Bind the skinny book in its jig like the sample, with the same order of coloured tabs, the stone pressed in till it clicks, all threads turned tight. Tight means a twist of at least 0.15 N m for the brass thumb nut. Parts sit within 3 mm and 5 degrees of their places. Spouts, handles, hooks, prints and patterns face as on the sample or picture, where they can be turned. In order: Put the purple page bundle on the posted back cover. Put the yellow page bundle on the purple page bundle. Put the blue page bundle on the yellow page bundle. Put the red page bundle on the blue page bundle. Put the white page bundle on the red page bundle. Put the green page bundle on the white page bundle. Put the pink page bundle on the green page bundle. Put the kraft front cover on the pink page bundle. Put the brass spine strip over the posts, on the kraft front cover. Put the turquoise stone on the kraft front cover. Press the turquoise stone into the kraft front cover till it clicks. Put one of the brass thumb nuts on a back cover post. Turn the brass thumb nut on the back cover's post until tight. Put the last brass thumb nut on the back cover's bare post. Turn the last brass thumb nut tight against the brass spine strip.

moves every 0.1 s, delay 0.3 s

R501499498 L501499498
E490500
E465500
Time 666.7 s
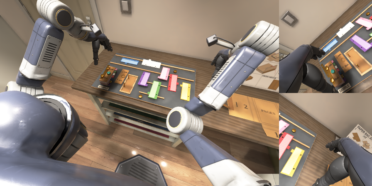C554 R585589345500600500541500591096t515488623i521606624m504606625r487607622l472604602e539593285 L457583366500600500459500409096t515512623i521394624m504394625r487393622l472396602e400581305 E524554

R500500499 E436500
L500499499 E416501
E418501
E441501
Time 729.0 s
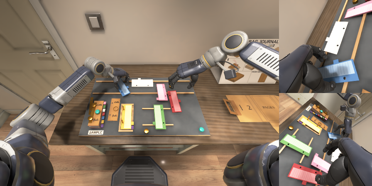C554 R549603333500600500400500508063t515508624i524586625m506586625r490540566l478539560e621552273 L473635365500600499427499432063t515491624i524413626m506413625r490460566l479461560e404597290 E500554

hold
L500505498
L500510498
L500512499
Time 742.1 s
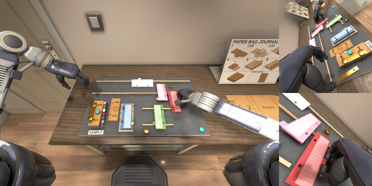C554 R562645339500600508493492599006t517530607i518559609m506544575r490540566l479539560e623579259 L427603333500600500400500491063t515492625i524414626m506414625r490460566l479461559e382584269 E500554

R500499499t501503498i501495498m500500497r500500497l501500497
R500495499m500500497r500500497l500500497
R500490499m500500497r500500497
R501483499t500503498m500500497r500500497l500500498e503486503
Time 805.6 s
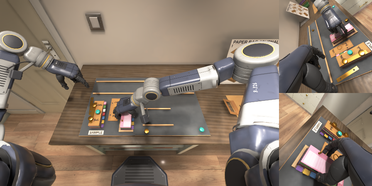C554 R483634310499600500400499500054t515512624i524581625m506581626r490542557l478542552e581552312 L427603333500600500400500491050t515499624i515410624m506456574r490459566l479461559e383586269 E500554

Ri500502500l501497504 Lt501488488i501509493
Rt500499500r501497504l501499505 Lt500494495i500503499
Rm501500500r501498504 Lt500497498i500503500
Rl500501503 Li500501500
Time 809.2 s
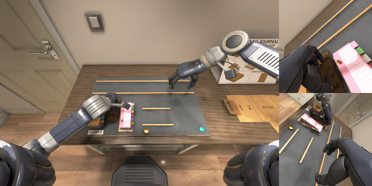C554 R549602333500600500400500508063t515508624i524586625m507586626r490540566l478539559e621550273 L467639326500600500498500400022t517479606i517428607m506456574r490459566l478461560e402615262 E500554

hold
L499500499
L499505499
L499509500
L500511499
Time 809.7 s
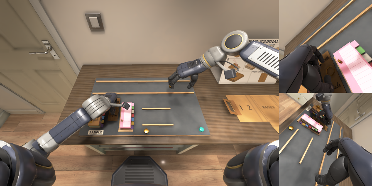C554 R549602333500600500400500508063t515508624i524586625m507586626r490540566l478539559e621550273 L466639326500600500498500400022t517479606i517428607m506456574r490459566l478461560e402615262 E500554

L500511499
L500510499
L500507499
L499504499
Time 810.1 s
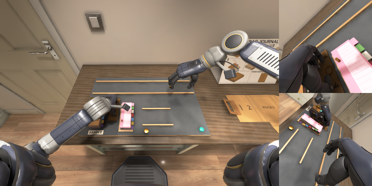C554 R549602333500600500400500508063t515508624i524586625m507586626r490540566l478539559e621550273 L466643326500600500498500400022t517479606i517428607m506456574r490459566l478461560e401615260 E500554

hold
hold
Lt500496500i500504500
Lt500495500
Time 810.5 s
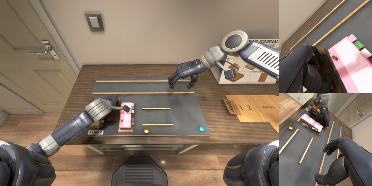C554 R549602333500600500400500508063t515508624i524586625m507586626r490540566l478539559e621550273 L466645326500600500498500400022t517479606i517428607m506456574r490459566l478461560e401615258 E500554

L500500499t501496500i501504500
Lt501497500i501504500
Li500504500
Lt500503500i500504501
Li500504501
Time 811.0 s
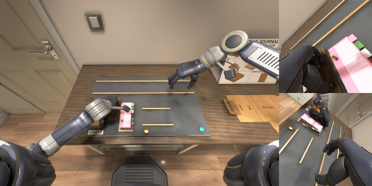C554 R549602333500600500400500508063t515508624i524586625m507586626r490540566l478539559e621550273 L466645326500600500498500400015t517474606i517432607m506456574r490459566l478461560e401615258 E500554

Lt500500499i500501500
Lt500495499i500502498m500500498r500500498l501500498
Lm500500497r500500497
Lt500495499i500503498m500500497l501500497
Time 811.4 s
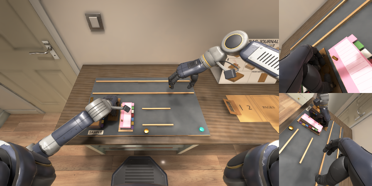C554 R549602333500600500400500508063t515508624i524586625m507586626r490540566l478539559e621550273 L466645326500600500498500400015t517476606i518436608m506456574r490459566l478461560e401615258 E500554

Li501505498m500500497r500500497
Lt500495499i501506498m500500497r500500497l501500498
Lm500500497l501499498
Lm500500497r500500497l500499498
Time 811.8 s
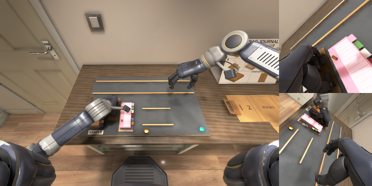C554 R549602334500600500400500508063t515508624i524586625m507586626r490540566l478539559e621550273 L466645326500600500498500400013t517473606i517434607m506456571r490460563l479461557e401615259 E500554

L499495499
L499489499m500500497r500499497l500500498
L500480501
L500476504t501495497m500500497r500499498l500499498
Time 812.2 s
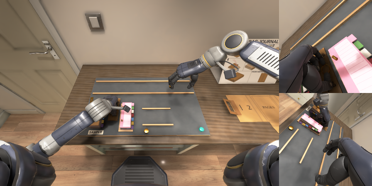C554 R549602334500600500400500508063t515508624i524586625m507586626r490540566l478539559e621550273 L466645326500600500498500400012t517473607i517435608m506456567r490460560l479460554e401615259 E500554

L500482518
L501491534500499500500
L501497542m500499499r500499499l500499499e505489532
L501499544e504486531
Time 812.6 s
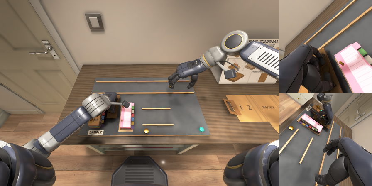C554 R549602334500600500400500508063t515508624i524586625m507586626r490540566l478539559e621550273 L466637328500600500498500400012t517473607i517435608m506456564r490459557l478459552e402615262 E500554

L500499544e505486529
L501499543501499499500e507487527
L501500542e509487526
L500503538501499500500e509488523
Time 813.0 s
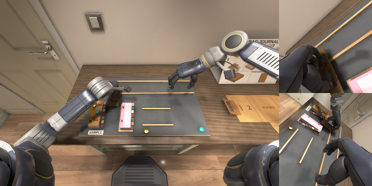C554 R549602333500600500400500508063t515508624i524586625m507586626r490540566l478539559e621550273 L467636346500600499499499400013t518473607i517435608m506455563r490458556l478458551e405611275 E500554

L499509525
L499515510
L499516501
L499512499
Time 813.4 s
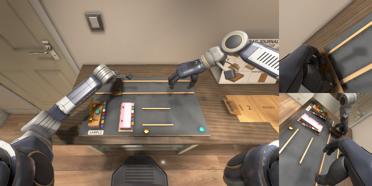C554 R549602333500600500400500508063t515508624i524586625m507586626r490540566l478539559e621550272 L467637365500600500500500400013t518473607i517435608m506455563r490458556l478458551e409605288 E500554

L499506499
hold
hold
Lt499496498r500499499
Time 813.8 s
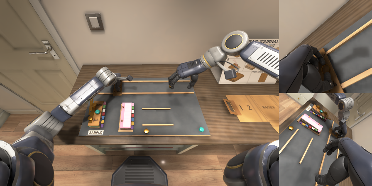C554 R549602333500600500400500508063t515508624i524586625m507586626r490540566l478539559e621550272 L468643366500600500500500400013t518473607i517435608m506455563r490458556l478458551e410607286 E500554

Lt499497498i501505498
Lt499499499i500502499r499500500
L499498499t500501500i500499500r500501501
Lt500503500i500498500
L500497499t500504500i500496500
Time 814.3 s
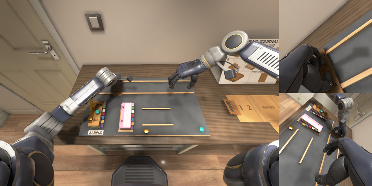C554 R549602333500600500400500508063t515508624i524586625m507586626r490540566l478539559e621550272 L467643365500600500500500400013t518473607i517434608m506455563r490457556l478458551e410607286 E500554

L500497499t499508500i499491500m500501504r500501502l501502502
L500496499m500502507r500501506l500501503
L499491499t499504500m500502508l501502506
L499484499m500500506
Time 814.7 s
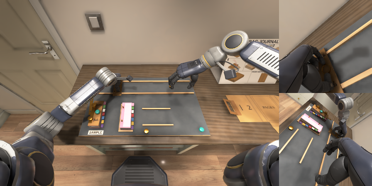C554 R549602333500600500400500508063t515508624i524586625m507586626r490540566l478539559e621550272 L468642365500600500500500400018t518476607i517431608m506455563r490458557l478458551e410607286 E500554

L500481499m500499504r500500502l500500502
L500481499m500499503r500500502l500500502
L500488498
L499496499r500500502
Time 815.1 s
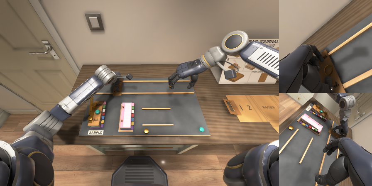C554 R549602333500600500400500508063t515508624i524586625m507586626r490540566l478539559e621550272 L467638365500600500500500400025t517481607i516425608m506457571r490459562l479461557e410606287 E500554

Ll500500501
hold
R498500500t500499500i500501500m500501499 L499498499r500501501
R491502502 L499490499e498493505
